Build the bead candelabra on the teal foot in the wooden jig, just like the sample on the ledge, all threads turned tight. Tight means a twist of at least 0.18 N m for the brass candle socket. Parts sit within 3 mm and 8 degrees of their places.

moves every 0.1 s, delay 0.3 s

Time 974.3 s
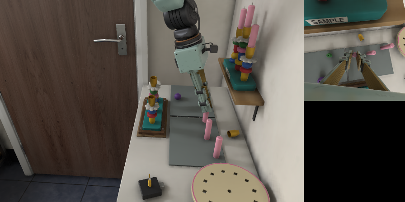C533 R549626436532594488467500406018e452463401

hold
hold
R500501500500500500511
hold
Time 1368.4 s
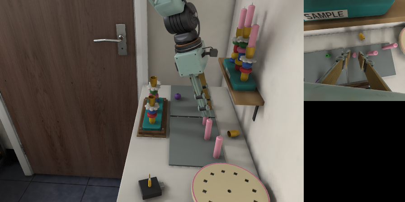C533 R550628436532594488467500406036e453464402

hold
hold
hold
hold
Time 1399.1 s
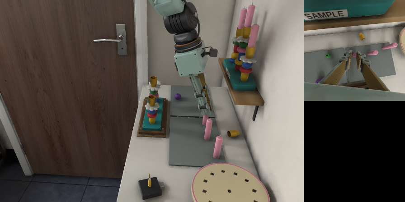C533 R549628436532594488467500406021e453464401

hold
hold
hold
hold
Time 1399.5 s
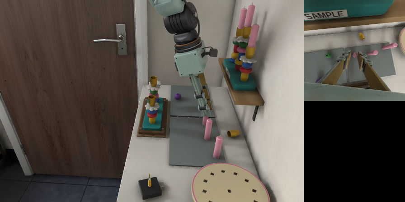C533 R549628436532594488467500406030e453464401

hold
R500483500
R500468500500500500506
R499467500
R500481500
R500493500
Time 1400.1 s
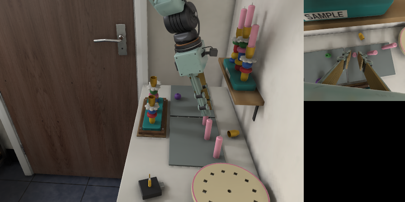C533 R550623436532594488467500406030e450460400

hold
hold
hold
hold
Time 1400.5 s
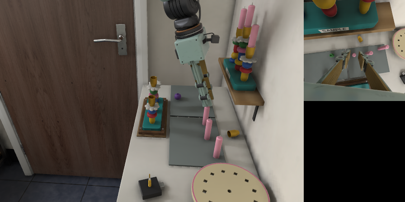C533 R549616436532594489467500406036e449456399

hold
R500516499
R501530499
R501533500
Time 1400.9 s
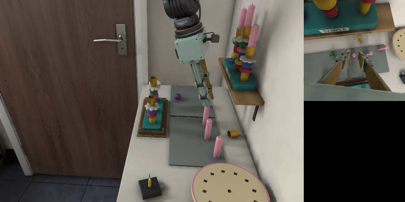C533 R549616436532594488467500406036e449456399

R500522500
R500510500
hold
hold
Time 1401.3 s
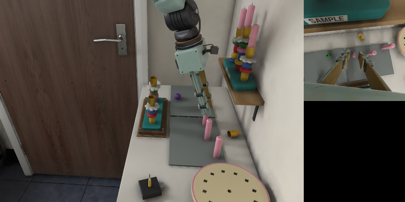C533 R550627436532594488467499406036e453463401

R499499500501500500478
hold
R500500500500500500500
hold
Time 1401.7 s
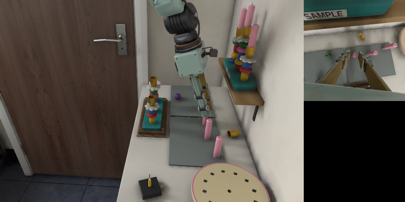C533 R549628436532594489467500406036e453464401

hold
hold
hold
R500500500500500500493
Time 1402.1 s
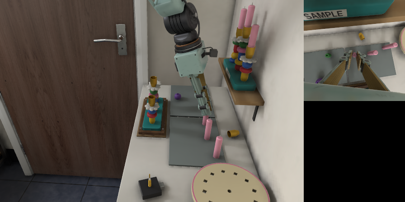C533 R550628436532594489467500406018e453464401

R500500500500500500504
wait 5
R500491500
R500484500
R499490500
R500504500
R501512500
R500510500
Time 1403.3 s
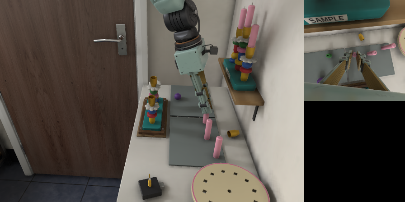C533 R549624436533594489467501406018e451461400

R500506500
hold
hold
hold
